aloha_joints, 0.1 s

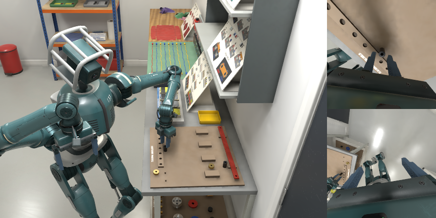R joints 150 58 -111 100 -53 115 -118, 348 -305 402, 0 0 -100, -30 -95 0, 110. L joints 92 71 -104 136 -98 81 143, 308 250 63, 0 -1 -100, 97 -22 0, 33. Torso joints 393. Base. Camera 998 -727 1094, -48 67 -56, 81 59 1
[1.610, 1.232, -1.811, 2.379, -1.704, 1.415, 2.501, 0.30, 2.626, 1.006, -1.942, 1.740, -0.928, 2.003, -2.067, 1.00, 0.393, 0.000, 0.000, 0.000]

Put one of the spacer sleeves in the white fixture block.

[1.606, 1.231, -1.813, 2.378, -1.709, 1.413, 2.510, 0.30, 2.626, 1.006, -1.942, 1.740, -0.928, 2.003, -2.067, 1.00, 0.393, 0.000, 0.000, 0.000]
